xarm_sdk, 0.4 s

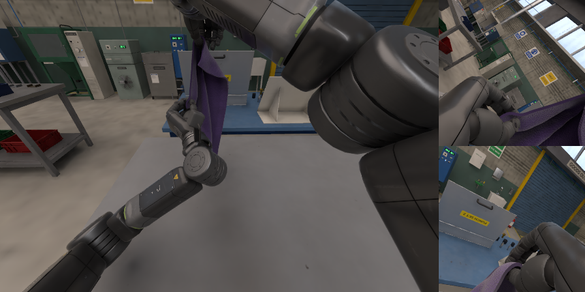R 665 47 473, 54 -2 -84, 81 -26 53, 0, tips 14 44 123, 17 58 125, 4 55 124, -13 52 122, -27 54 109. L 611 81 336, 94 -25 23, -24 -97 -5, 0, tips 16 -46 122, 19 -59 125, 4 -57 124, -12 -53 122, -28 -55 109. Base. Head 0 26. Camera 164 0 492, 82 0 -57, 0 -100 0
right.set_servo_cartesian([665.3, 46.8, 472.8, 148.0, -7.1, 76.3])
right.set_gripper_position(0)
right.move_thumb(14.0, 43.7, 122.6)
right.move_index(17.1, 58.2, 124.8)
right.move_middle(4.4, 55.3, 124.0)
right.move_ring(-12.9, 52.5, 121.9)
right.move_little(-27.3, 54.5, 109.5)
left.set_servo_cartesian([610.5, 81.0, 336.4, -11.8, -76.5, 177.4])
left.set_gripper_position(0)
left.move_thumb(15.6, -46.4, 121.6)
left.move_index(19.2, -59.0, 125.4)
left.move_middle(3.8, -56.7, 124.0)
left.move_ring(-12.3, -52.9, 121.8)
left.move_little(-27.8, -55.2, 109.1)
base.move(0.0, 0.0, 0.0)
head.move(-0.1, 25.9)

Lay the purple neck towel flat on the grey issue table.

right.set_servo_cartesian([667.5, 31.9, 473.2, 148.5, -7.8, 81.3])
right.move_thumb(19.8, 72.9, 106.5)
right.move_index(19.4, 39.5, 117.3)
right.move_middle(5.0, 48.0, 120.6)
right.move_ring(-12.9, 52.4, 121.9)
right.move_little(-27.3, 54.4, 109.5)
left.set_servo_cartesian([616.7, 95.1, 345.1, -62.8, -76.3, 219.6])
left.move_thumb(19.6, -72.0, 107.3)
left.move_index(19.5, -38.7, 117.2)
left.move_middle(4.7, -48.6, 121.0)
left.move_ring(-12.3, -51.8, 121.8)
left.move_little(-27.9, -54.2, 109.1)
